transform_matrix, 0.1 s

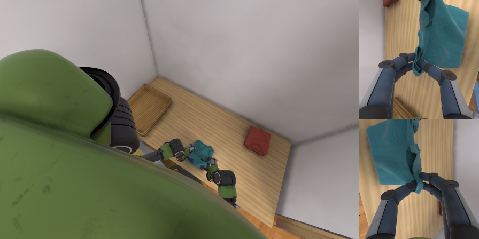R 292 -65 176, 61 32 -73, 77 1 64, 0, tips 0 -4 141, 12 9 145, -12 9 144. L 290 67 177, 62 -30 -73, -77 -1 -64, 0, tips 0 2 141, 12 -11 146, -12 -14 144. Base. Camera 83 35 1021, 38 25 -89, 55 -84 0
right matrix: -0.212 0.767 0.606 0.292 0.947 0.009 0.320 -0.065 0.239 0.641 -0.729 0.176; gripper: 0.000; thumb: 0.000 -0.004 0.141; index: 0.012 0.009 0.145; middle: -0.012 0.009 0.144
left matrix: -0.185 -0.766 0.616 0.290 -0.954 -0.011 -0.300 0.067 0.237 -0.643 -0.729 0.177; gripper: 0.000; thumb: 0.000 0.002 0.141; index: 0.012 -0.011 0.146; middle: -0.012 -0.014 0.144
base: 0.000 0.000 0.000

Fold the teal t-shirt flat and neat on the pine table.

right matrix: -0.198 0.803 0.562 0.312 0.949 0.014 0.315 -0.064 0.245 0.596 -0.765 0.169; gripper: 0.001; thumb: 0.000 0.009 0.134; index: 0.012 -0.005 0.139; middle: -0.012 -0.001 0.139
left matrix: -0.171 -0.801 0.574 0.311 -0.955 -0.008 -0.296 0.067 0.241 -0.599 -0.763 0.169; thumb: 0.000 -0.010 0.133; index: 0.012 0.006 0.138; middle: -0.012 -0.005 0.140
